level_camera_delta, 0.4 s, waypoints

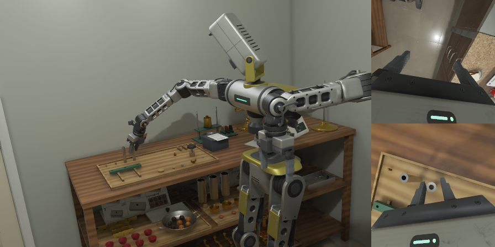R -362 701 1960, -39 88 27, 58 0 82, 36. L 236 475 1030, 0 100 0, 42 0 -91, 110. Base. Camera 774, -2 28 96, 100 9 0

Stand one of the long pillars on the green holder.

R499503500500500499472 L500500500 B500500500
